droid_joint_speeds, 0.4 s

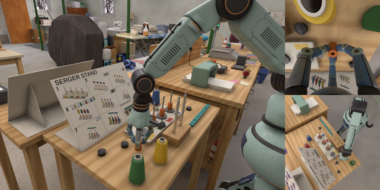R joints -42 42 94 -8 38 -15, 382 367 53, 0 1 -100, 45 89 1, 20, tips 0 -17 145, 16 9 146, -17 9 145. Torso joints 279. Camera 38 811 505, 55 -73 -41, -78 -62 5

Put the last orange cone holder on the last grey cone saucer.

[0.09, -0.36, 0.01, 0.06, 0.34, -0.17, 0.96, 0.000, 0.000, 0.000, 0.000, 0.000, 0.000, 0.000, 0.000, 0.000, 0.000]
